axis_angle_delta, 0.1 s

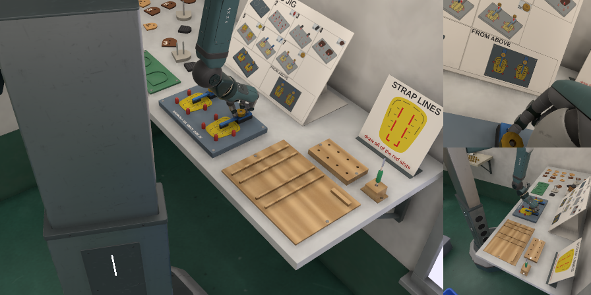R 242 -394 872, 27 1 -96, 2 -100 0, 10, tips 9 29 124, 17 63 125, 7 45 63. Base. Camera -922 -91 1823, 72 -15 -67, -19 -98 2

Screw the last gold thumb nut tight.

position: -0.2 -0.1 0.0; rotation: 0.04 -0.22 -0.97 0.6; gripper: 0.0; thumb: 0.3 0.5 -0.1; index: 0.0 -0.4 -0.1; middle: 0.0 0.0 0.0
base: 0.0 0.0 0.0
